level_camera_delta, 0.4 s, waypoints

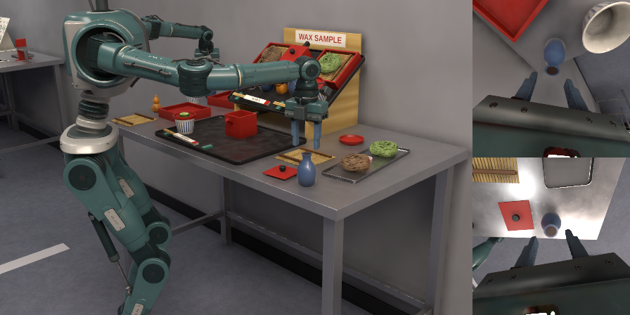R 179 479 1469, 0 100 0, 83 0 -56, 54. L -145 482 2599, 3 91 41, -100 0 7, 54. Base. Camera 606, -1 33 94, 100 3 0

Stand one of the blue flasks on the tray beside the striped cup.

R500500500501500500500 L501535500500499500500 B500500500
